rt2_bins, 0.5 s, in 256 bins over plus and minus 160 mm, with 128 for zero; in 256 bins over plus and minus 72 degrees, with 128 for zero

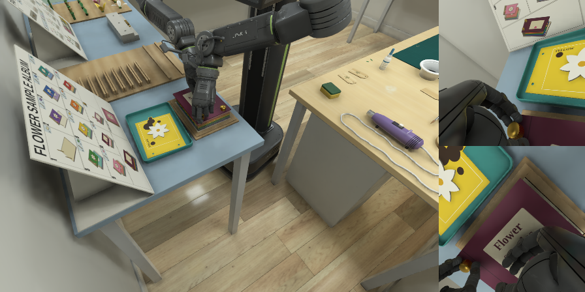R 450 164 886, 23 95 -21, -5 -21 -98, 18, tips 13 24 104, 20 55 105, 5 54 105, -8 34 56, -18 33 50. L 506 224 859, -1 -2 -100, -83 -56 2, 20, tips 13 -22 104, 20 -53 105, 5 -58 105, -8 -34 55, -18 -33 50. Base. Camera 845 656 1368, -45 -46 -77, -72 69 1

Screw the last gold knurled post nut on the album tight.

0 128 128 128 128 128 128 186 128 128 128 128 128 128 128 128 128 128 128 128 128 128 128 128 128 128 128 128 129 205 128 126 127 127 131 127 128 130 127 128 128 128 128 128 128 128 128 128
